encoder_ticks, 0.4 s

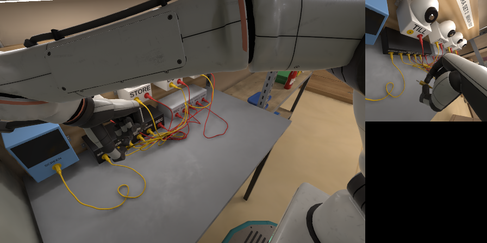R joints -41 31 74 -71 110 51, 574 279 983, -25 -16 -96, 67 -74 -5, 0, tips 25 53 154, 26 78 156, 9 64 89, -15 62 79, -31 60 72. Torso joints 438. Base. Camera 240 401 1344, 55 -55 -63, -71 -71 0
1587,2397,2891,1246,3303,2633,0,25,53,154,26,78,156,9,64,89,-15,62,79,-31,60,72,438,0,0,2048

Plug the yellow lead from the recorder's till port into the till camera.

1566,2431,2858,1175,3323,2830,0,30,77,140,31,55,141,9,64,89,-15,62,79,-31,59,72,438,0,0,2048
